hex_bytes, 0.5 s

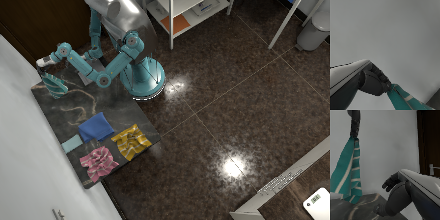R -725 1544 940, -53 53 -66, -81 -55 22, 49, tips 15 15 125, 21 79 126, 4 79 125. L -788 1301 777, -44 87 -24, 77 50 40, 0, tips 16 -43 124, 21 -50 125, 4 -44 124. Base. Camera 2409, -3 93 37, 100 3 0

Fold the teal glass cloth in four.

7C28A879E72E8EAB4E7CE8008008008008008008008008009737F877F80D728693FFF800800800800800800800800800800800800
